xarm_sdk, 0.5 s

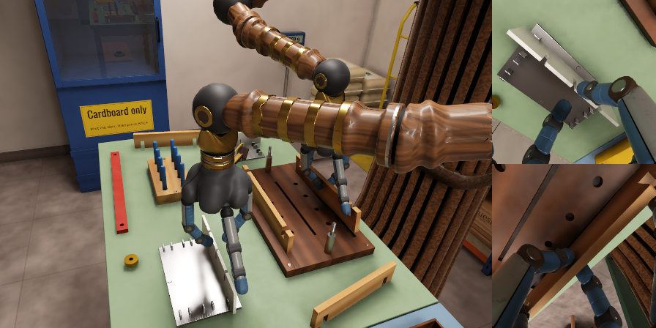R 337 72 930, -7 8 -99, -99 12 8, 5, tips 0 -13 178, 116 1 177, 0 12 178, -124 -1 174. L 670 201 951, 0 0 -100, -100 0 0, 18, tips 0 19 179, 146 0 158, 0 -18 179, -145 0 159. Base. Camera 829 722 1475, -32 -78 -53, -94 35 5
right.set_servo_cartesian([337.3, 71.6, 930.2, 175.2, 3.9, -97.2])
right.set_gripper_position(21)
right.move_thumb(0.0, -12.7, 177.9)
right.move_index(116.3, 0.8, 176.8)
right.move_middle(0.0, 11.8, 178.3)
right.move_ring(-124.2, -1.1, 174.0)
left.set_servo_cartesian([669.7, 201.0, 951.5, 179.8, 0.2, -90.1])
left.set_gripper_position(77)
left.move_thumb(0.0, 18.8, 179.0)
left.move_index(145.7, -0.1, 157.7)
left.move_middle(0.3, -18.4, 178.7)
left.move_ring(-144.7, 0.1, 158.8)
base.move(0.0, 0.0, 0.0)

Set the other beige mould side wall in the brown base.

right.set_servo_cartesian([333.7, 70.3, 925.1, 179.4, 4.2, -97.1])
right.set_gripper_position(0)
right.move_thumb(0.0, 17.3, 155.4)
right.move_index(116.7, 0.2, 176.2)
right.move_middle(-0.2, -29.5, 142.3)
right.move_ring(-129.1, -0.4, 170.7)
left.set_gripper_position(79)
left.move_thumb(0.0, 19.2, 178.3)
left.move_index(146.0, -0.1, 157.4)
left.move_middle(0.3, -19.1, 178.8)
left.move_ring(-146.3, 0.1, 157.3)
